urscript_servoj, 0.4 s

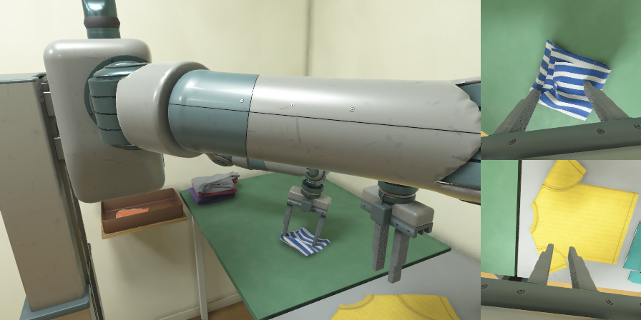R joints 92 59 -111 117 82 -72 59, 516 -334 972, 0 0 -100, 0 -100 0, 31. L joints 49 13 -68 79 51 -102 101, 573 66 805, -12 13 -98, 67 -72 -18, 92. Torso joints 825. Base. Camera 33 -731 1414, 36 87 -33, 92 -39 -3
servoj([1.6102, 1.0252, -1.9394, 2.0396, 1.4270, -1.2630, 1.0313]) # right
rq_move(194) # right
servoj([0.8586, 0.2249, -1.1815, 1.3845, 0.8890, -1.7780, 1.7652]) # left
rq_move(71) # left
set_torso([0.825])
set_base([0.000, 0.000, 0.0000])

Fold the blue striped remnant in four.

servoj([0.8814, 0.2355, -1.1704, 1.4432, 0.9108, -1.8190, 1.7518]) # left
rq_move(89) # left
set_base([0.000, 0.000, -0.0002])
